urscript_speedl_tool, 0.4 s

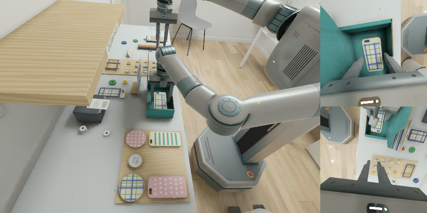R 36 388 779, 0 100 0, -100 0 -4, 26. L 51 580 563, 0 100 0, 100 0 3, 79. Base. Camera 1410, 6 75 66, 100 -8 0

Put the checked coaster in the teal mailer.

speedl(in_tool([0.000, 0.000, 0.000, 0.00, 0.00, 0.00]), a=5) # right
rq_move(203) # right
speedl(in_tool([-0.143, 0.011, -0.113, 0.01, 0.00, -0.32]), a=5) # left
rq_move(70) # left
set_base([0.000, 0.000, 0.000])
